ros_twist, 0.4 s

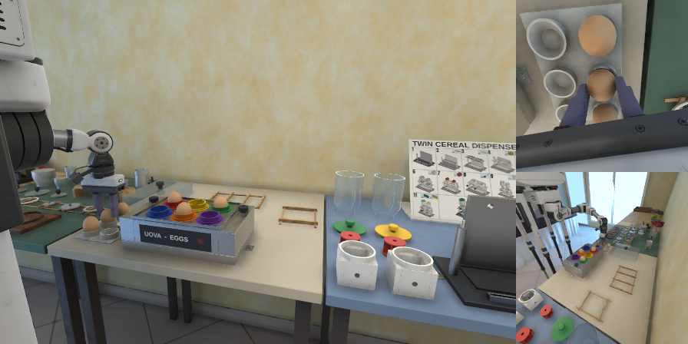R 610 201 47, 0 0 -100, -13 99 0, 38. Base. Camera -29 -446 370, 94 23 -23, 24 -97 1

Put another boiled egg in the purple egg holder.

twist: {linear: {x: -0.004, y: -0.020, z: 0.106}, angular: {x: 0.00, y: 0.00, z: 0.04}}
gripper: {position: 0.036}
cmd_vel: {linear: {x: 0.000, y: 0.000}, angular: {z: 0.000}}
